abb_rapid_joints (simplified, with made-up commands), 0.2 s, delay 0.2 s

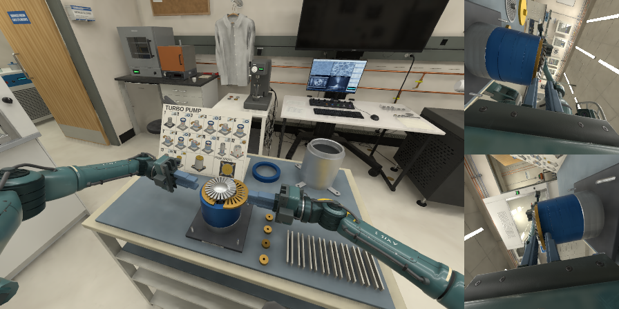R joints 45 35 -67 90 -28 36 -9, 470 31 158, 9 100 0, 1 0 -100, 15. L joints 71 50 -98 62 -1 90 -26, 475 210 176, -22 -98 -1, -1 -1 100, 15. Torso joints 462. Base. Head 11 34. Camera 116 18 548, 81 16 -57, 20 -98 0
T_ROB_R: MoveAbsJ [45.1,34.8,-66.5,89.9,-28.4,36.2,-9.2], v10, fine, tool0;
T_ROB_R: g_MoveTo 15.4;
T_ROB_L: MoveAbsJ [71.3,50.0,-97.8,62.0,-0.8,89.6,-25.6], v10, fine, tool0;
T_ROB_L: g_MoveTo 15.4;
Set_torso [461.6];
Set_base [0.0,0.0,0.0];
Set_head [11.5,34.4];

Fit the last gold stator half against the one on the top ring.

T_ROB_R: MoveAbsJ [46.5,36.3,-66.5,92.0,-28.3,35.7,-7.2], v60, fine, tool0;
